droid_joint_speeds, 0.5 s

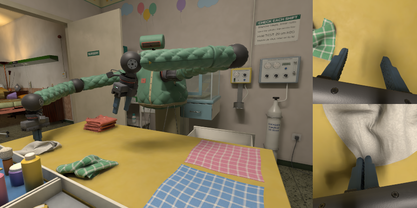R joints 81 17 -90 64 83 -83 -63, 965 -20 833, 0 0 -100, 94 35 0, 2. L joints 106 68 -107 107 108 -72 -44, 740 393 1013, 6 -33 -94, -98 -19 0, 60. Torso joints 642. Base. Camera 1159 957 1143, -75 -64 -16, -65 76 -2

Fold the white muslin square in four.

[0.06, 0.02, 0.04, 0.05, 0.02, -0.07, 0.04, 1.00, 0.01, 0.04, -0.02, 0.00, 0.04, 0.05, -0.07, 0.46, 0.002, 0.000, 0.000, 0.000]
